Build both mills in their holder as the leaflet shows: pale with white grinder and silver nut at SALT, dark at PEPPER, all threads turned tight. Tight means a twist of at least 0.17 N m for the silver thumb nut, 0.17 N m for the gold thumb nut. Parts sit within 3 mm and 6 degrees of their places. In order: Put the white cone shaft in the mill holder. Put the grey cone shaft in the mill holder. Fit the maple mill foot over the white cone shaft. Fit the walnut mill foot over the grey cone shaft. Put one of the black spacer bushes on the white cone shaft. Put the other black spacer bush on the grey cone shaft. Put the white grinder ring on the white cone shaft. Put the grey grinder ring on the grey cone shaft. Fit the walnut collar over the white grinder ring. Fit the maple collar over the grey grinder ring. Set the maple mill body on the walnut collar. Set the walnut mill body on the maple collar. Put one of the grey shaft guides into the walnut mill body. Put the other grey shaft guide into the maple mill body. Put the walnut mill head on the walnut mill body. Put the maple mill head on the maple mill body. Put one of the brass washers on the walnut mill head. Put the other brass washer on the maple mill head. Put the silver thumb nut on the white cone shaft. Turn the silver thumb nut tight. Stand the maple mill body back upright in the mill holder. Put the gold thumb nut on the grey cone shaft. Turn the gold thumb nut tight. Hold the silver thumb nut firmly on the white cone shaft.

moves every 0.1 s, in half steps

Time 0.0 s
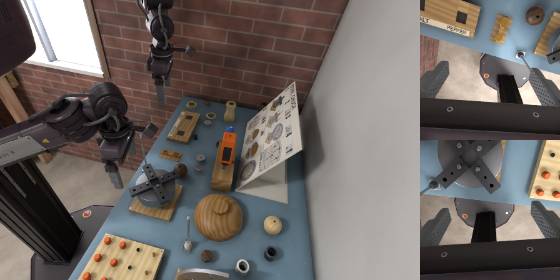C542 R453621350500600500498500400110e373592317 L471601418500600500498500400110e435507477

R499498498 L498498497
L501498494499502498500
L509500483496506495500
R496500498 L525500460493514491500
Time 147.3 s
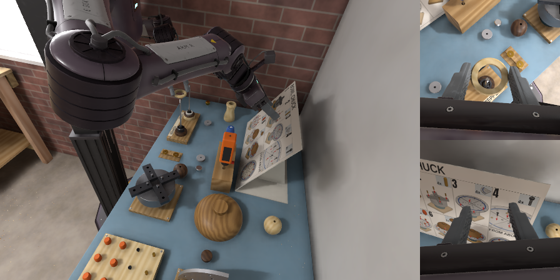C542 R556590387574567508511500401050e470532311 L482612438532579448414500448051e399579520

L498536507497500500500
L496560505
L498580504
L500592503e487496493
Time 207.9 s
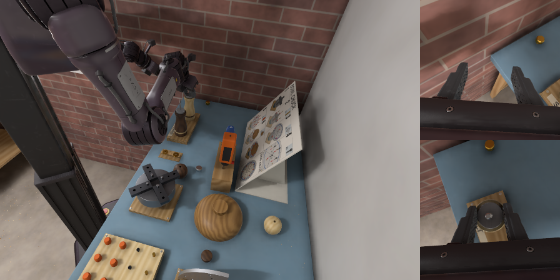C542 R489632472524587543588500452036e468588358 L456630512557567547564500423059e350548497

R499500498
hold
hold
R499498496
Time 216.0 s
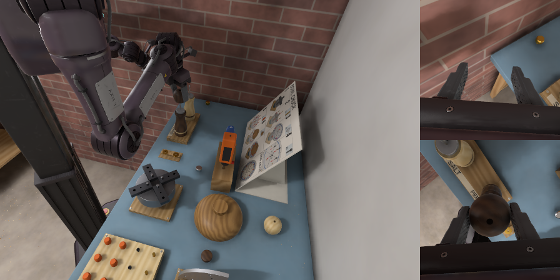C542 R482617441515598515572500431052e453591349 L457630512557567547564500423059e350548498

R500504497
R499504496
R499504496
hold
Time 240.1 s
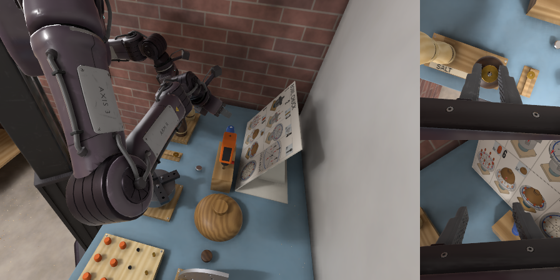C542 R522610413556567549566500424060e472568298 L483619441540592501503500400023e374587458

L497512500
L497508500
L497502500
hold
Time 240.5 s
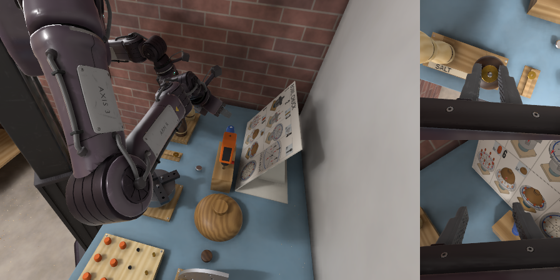C542 R522610413556567549566500424060e472568298 L482621441540591501503500400023e374587459

hold
L497500500500500500518
hold
hold
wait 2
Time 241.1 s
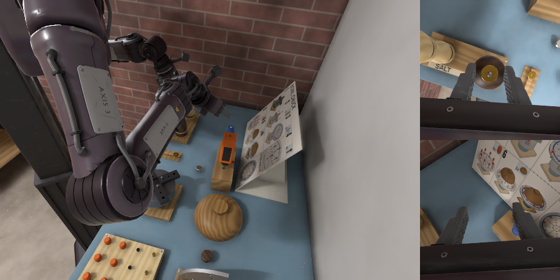C542 R522610413556567549566500424060e472568298 L482621441540592501503500400041e374587459

hold
L490494500
L474486500
L456478496500502500500
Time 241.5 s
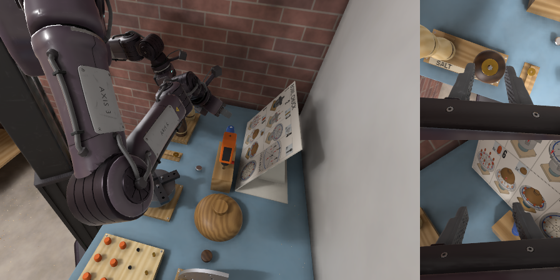C542 R522610413556567549566500424060e472568298 L479619440540591501502500400041e371586460

L443470491
L448478472500506500500
L470500442500514500500
L492528428500518500500
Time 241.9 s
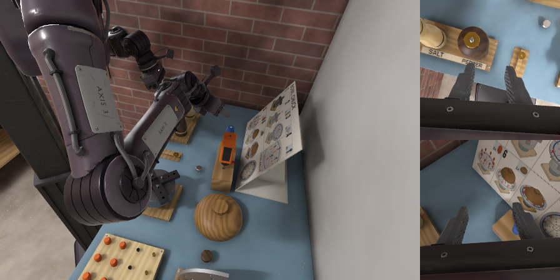C542 R521610413556567549566500425060e471568298 L470617431541591498495500400041e367582469

L502554428500518500500
L504572434500516500500
L502584443497514500500
L498588448497514500500
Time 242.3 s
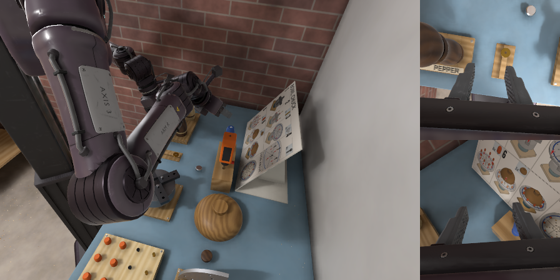C542 R522610413556567549566500424060e472568298 L471634418540592493484500401041e382581483

L498584448500512500500
L500572457500510500500
L501552469499508498500
L499530483499506498500
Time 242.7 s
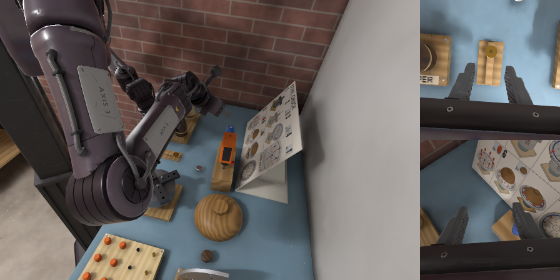C542 R522610413556567549566500424060e472568298 L472648410540591491477500403041e391582482

L498510494
hold
hold
L498498501
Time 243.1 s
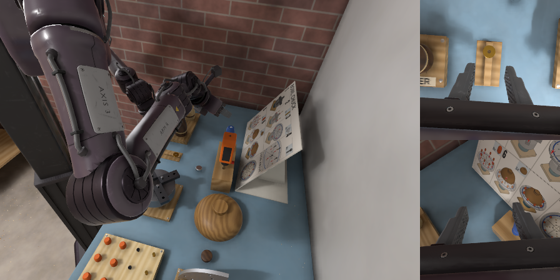C542 R522610413556567549566500424060e472568298 L472649410540591490476500403041e391583482

L504508499
L513524497
L522538496
L529550492500500500500
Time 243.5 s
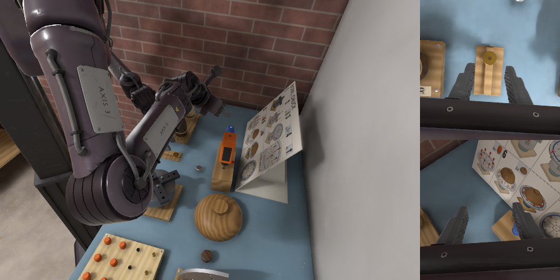C542 R522610413556567549566500424060e472568298 L476656409540591490476500403041e393584479

L528552494
L519538495
L512524499500500500494
L504514499
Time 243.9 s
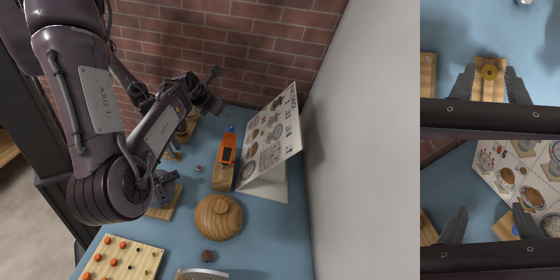C542 R522610413556567549566500424060e472568298 L480664408539592491476500403041e397586474

L502506499
L500502500
hold
L498498501500500500494
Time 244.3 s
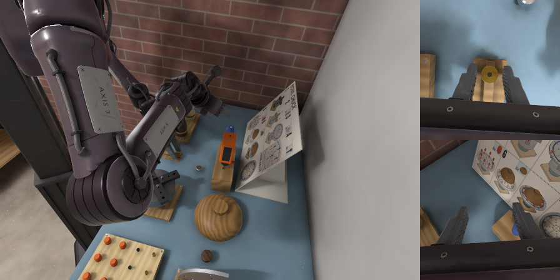C542 R522610413556567549566500425060e472568298 L481664408539591491476500403029e398587474

hold
L497498500500500500494
hold
L497500500499500498494
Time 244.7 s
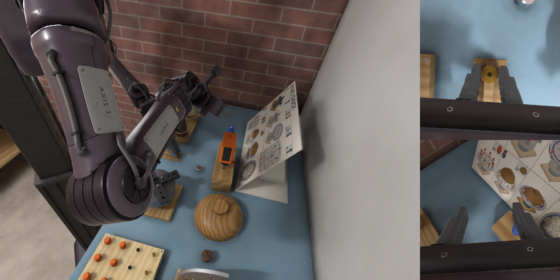C542 R522610413556567549566500424060e472568298 L481664408539591490476500403024e398587474

hold
L497500502500500500494
R503494498500502500500 L497490502
R515486491500504500500 L498472504e500496510
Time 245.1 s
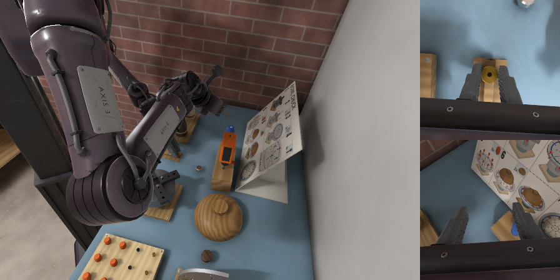C542 R523609412557567549565501424060e472568298 L481663408539591490476500403023e397586474

R534476481499508498500 L499450508500498500500
R554462471499512498500 L500428520500494500500
R564454465500516500500 L501414527500492500500
R569452462500516500500 L502408529500494500500
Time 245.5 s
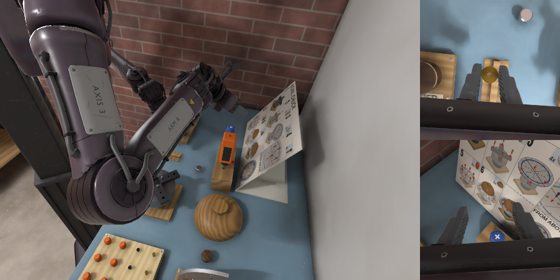C542 R534603407561566543558500419060e472567297 L481649412540591491480500402023e394585477

R569450462500516500500e500524526 L503404530500494500500
R569452462498516501500e504532538 L504402532500492500500
R558460467498514501500 L504404535502490499500
R540472477500510500500 L504406538502490499500
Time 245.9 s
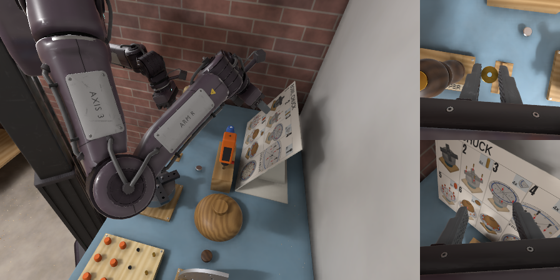C542 R550592398566567535547500412060e472573304 L483624420541591494486500401023e385586471

R523482487500506500500 L506416551501488502500
L508430569501484502500
L509452584500480500500
L511472595500476500500
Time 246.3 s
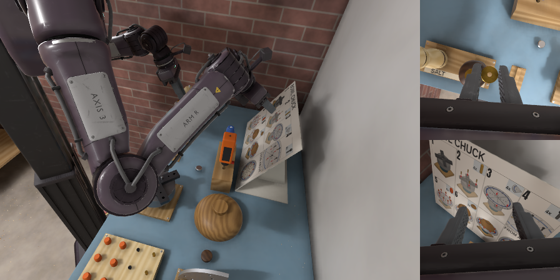C542 R552590396566567534546500411060e472574306 L485611436540591499499499400023e379589453

L512488604500474500500
L514500606502474499500
L514510603502474499500
L513516601500476500500
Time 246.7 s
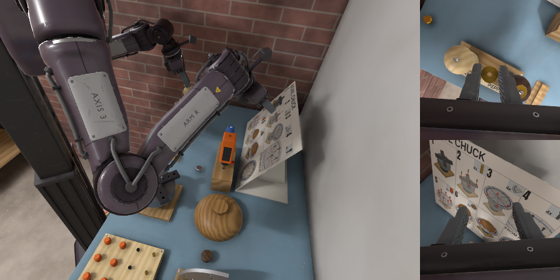C542 R552591397566567534546500411060e472574306 L488612459540591507518500402023e381590445

L511516585500480500500
L507512561502484499500
L503508536502490499500
L499502516
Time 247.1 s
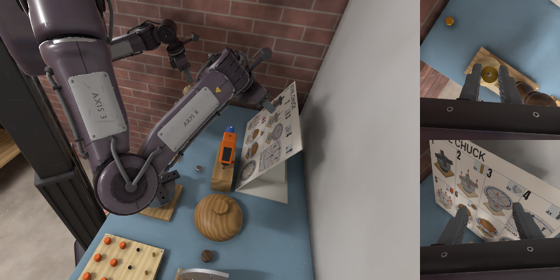C542 R552591397566567534546500411060e472574306 L490614471539591511528500404023e384590444

hold
hold
L497506500
L498512501
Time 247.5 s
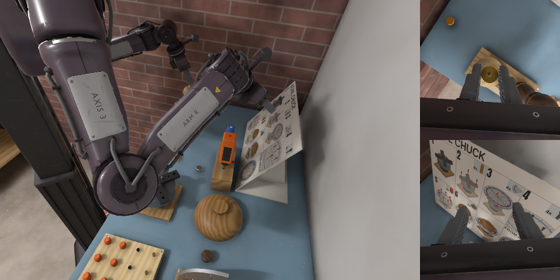C542 R552591396566567534546500411060e472574306 L490615471539591512528500404023e384590445

L498514501
L497512500
L496508501
L496506501
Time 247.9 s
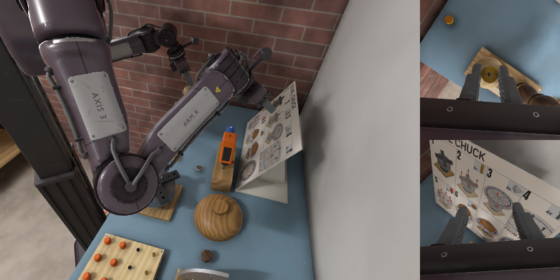C542 R552591397566567534546500411060e472574306 L490618471539591512528500404023e383590446

L497506500
R497498500 L497504500
L498504501
L498506501
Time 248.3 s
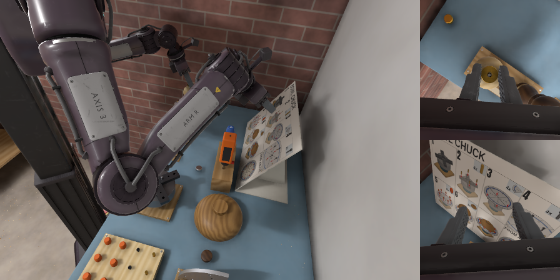C542 R552590396566567534546500411060e472574306 L490619471539591511528500404023e383590446

hold
hold
hold
L496506501
L496512501
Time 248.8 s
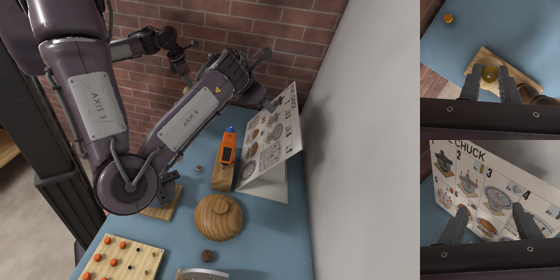C542 R552590396566567534546500411060e472574306 L490620471539591512528500404023e382590447

hold
L497502500
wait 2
L497500500500500500517
hold
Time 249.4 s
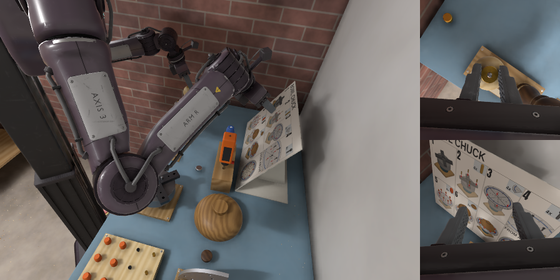C542 R552590397566567534546500411060e472574306 L490621471539591512528500404023e382590447

hold
hold
hold
hold
L494496499
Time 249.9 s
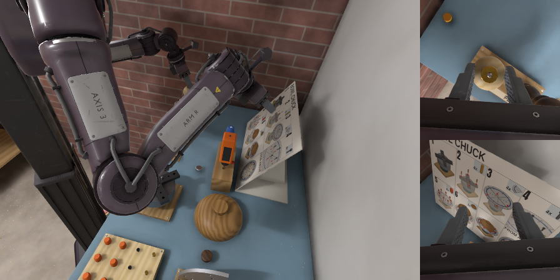C542 R552590397566567534546500411060e472574306 L490621471539591512528500404040e382590447

L482490496
L468482492
L456472486
L454466477
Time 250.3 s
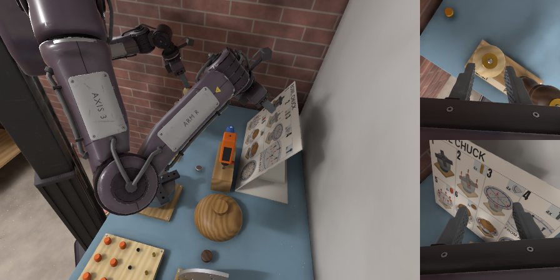C542 R552591397566567534546500411060e472574306 L484617469539591512528500404040e376589445

L488474469500500497500
L531490461502500493500
L563508457501500492500
L576522454501500492500
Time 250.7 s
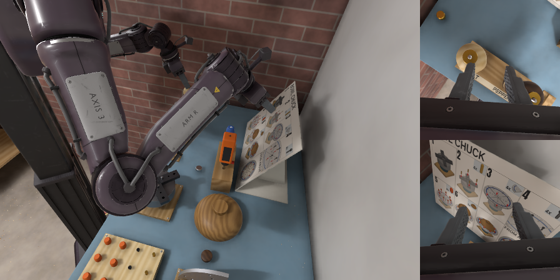C542 R552590396566567534546500411060e472574306 L488615461543589513528500404040e378588457

L571538455502500493500
L558552460502500493500
L539546472
L522532483501502494500
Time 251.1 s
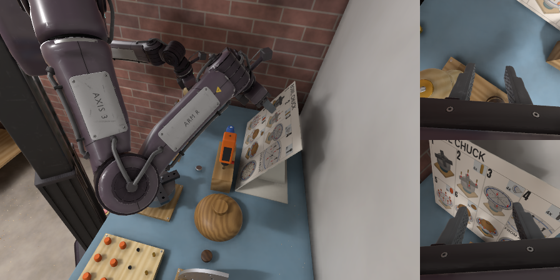C542 R553591397566567534546500411060e472574306 L502625453546587515529501404040e391587473

L510516490
L502504499499500498500
hold
hold
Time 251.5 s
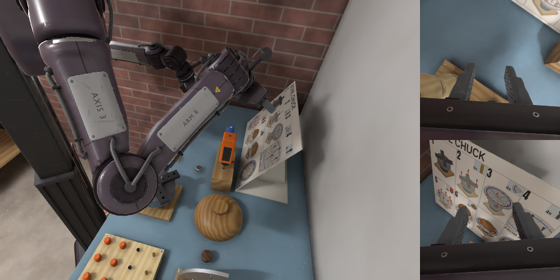C542 R552590396566567534546500411060e472574306 L504627452548587514528500404040e392586474

B500500499
B498501490
B494502473
B491502456
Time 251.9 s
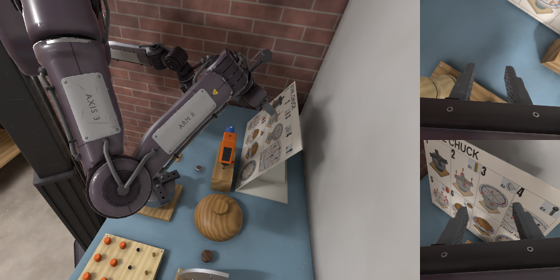C542 R552591391567567532542500409060e468574304 L505627448548587512525500403040e394586474

B489503446
B487503441
B487503444
B490503453
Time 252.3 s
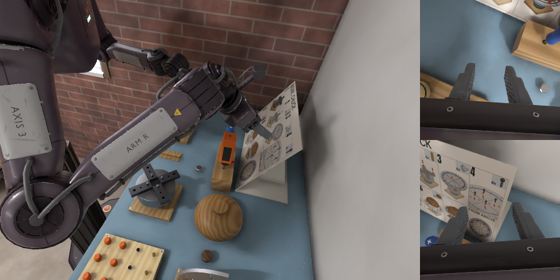C542 R544590364572567520526500403060e446574293 L508627428550587504507500400040e403586474

B494502468
B497501485
B498500489
B495500476
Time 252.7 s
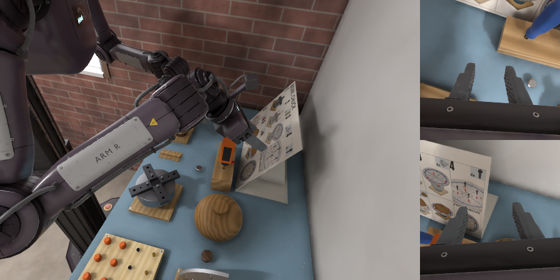C542 R540591355573567515519500402060e438574290 L509627421550587500500500400040e407586473

B491500458
B487500446
B486499441
B487499444
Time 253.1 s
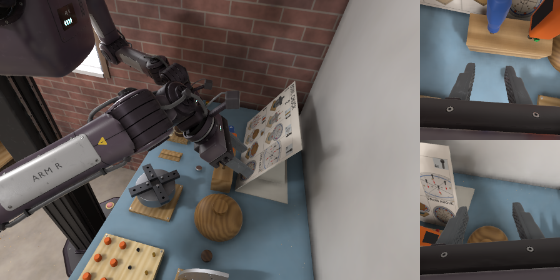C542 R528590332574567503504500400060e417574284 L507627403549587492485500401040e415586470

B490500455
B494500471
B498500488
hold
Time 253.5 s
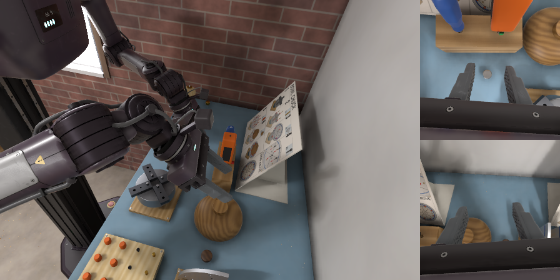C542 R519590319574567496494500400060e405574282 L505627391548587488475500403040e420586467

hold
hold
hold
hold
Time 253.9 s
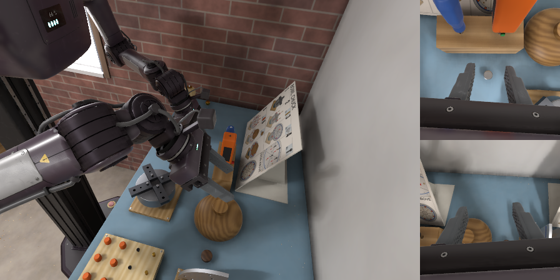C542 R519591319574567496494500400060e404574282 L505627392548587488476500403040e420586467

hold
hold
hold
L498496501e507498502
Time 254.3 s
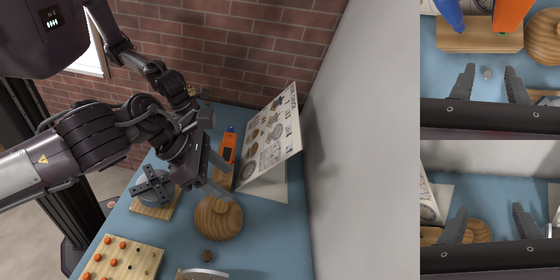C542 R519590319574567496494500400060e404574282 L505627391548587488476500403040e420586467

Le521492511
L497496502e531488517
Le532488515
Le534486511
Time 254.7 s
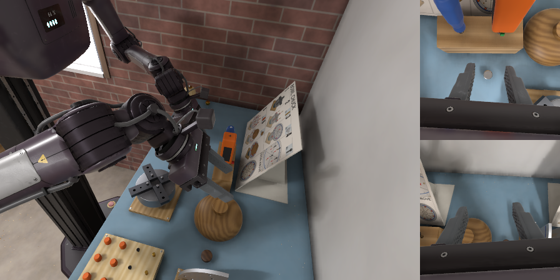C542 R519590319574567496494500400060e404574282 L505626391549586488476500403040e426584471

Le539484511
Le541482511
Le543480510
Le547476509
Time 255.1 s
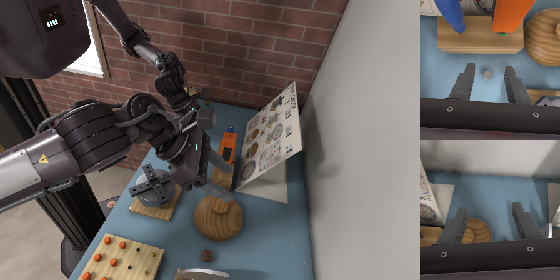C542 R519590319574567496494500400060e404574282 L505626391549586488476500403040e436579475

Le553472510
Le555466508
Le556462507
Le558456506
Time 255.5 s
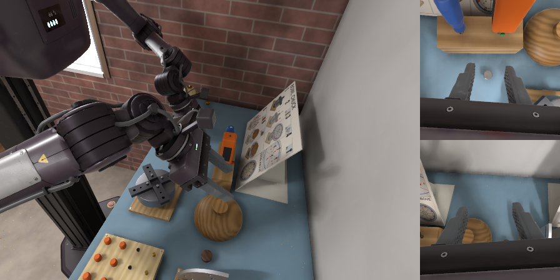C542 R519590319574567496494500400060e404574282 L505626391549586488476500403040e448571477

Le558452503
Le557448502
Le556446497
Le555442493
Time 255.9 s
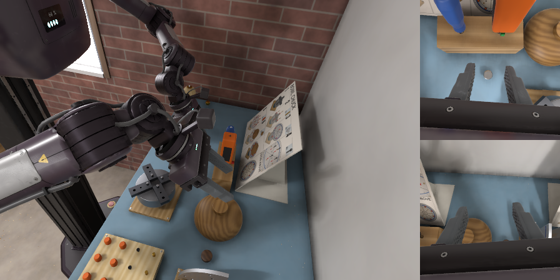C542 R519591319574567496494500400060e404574282 L505626391549586488476500403040e460560478

Le553438490
Le552434485
L497500502e547434479
Le544432476
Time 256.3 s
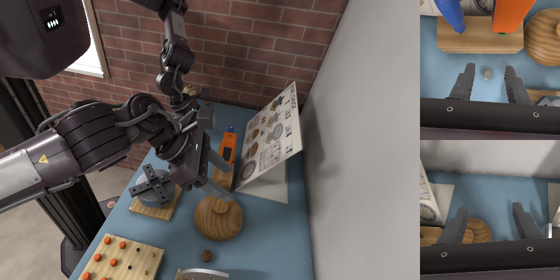C542 R519590319574567496494500400060e404574282 L505627391549587488476500403040e471545475

Le544426469
Le535434467
L498498501
Le507488492
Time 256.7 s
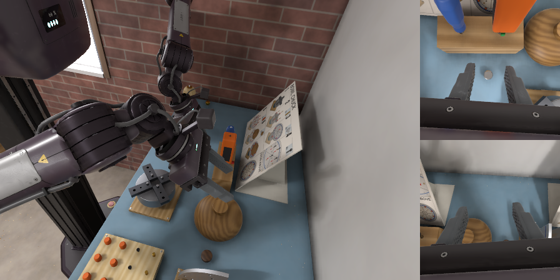C542 R519590319574567496494500400060e404574282 L505627391549587488476500403040e478533470

hold
hold
hold
L497512502503500508500
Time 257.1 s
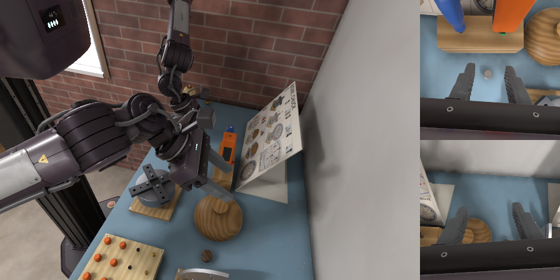C542 R519590319574567496494500400060e404574282 L505627391548587487476500403040e479532469

L494528502506500518500
L491538502507500525500
L491540502506500528500
L491542502508500529500
